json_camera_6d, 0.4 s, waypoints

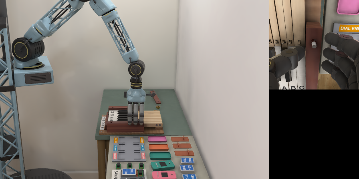R 4 158 1858, -2 96 26, 1 26 -96, 33, tips 0 -29 175, 30 27 178, 0 27 178, -30 27 178. Camera 833, 0 -95 -32
{"arm": {"position": [0.004, 0.158, 1.858], "rotation": [1.000, 0.021, 0.017, 0.010, 0.263, -0.965], "gripper": 0.033, "thumb": [0.000, -0.029, 0.175], "index": [0.030, 0.027, 0.178], "middle": [0.000, 0.027, 0.178], "ring": [-0.030, 0.027, 0.178]}}

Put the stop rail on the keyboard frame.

{"arm": {"position": [0.005, 0.141, 1.852], "rotation": [1.000, 0.021, 0.017, 0.010, 0.263, -0.965], "gripper": 0.034, "thumb": [0.000, -0.029, 0.176], "index": [0.030, 0.027, 0.178], "middle": [0.000, 0.027, 0.178], "ring": [-0.030, 0.027, 0.178]}}
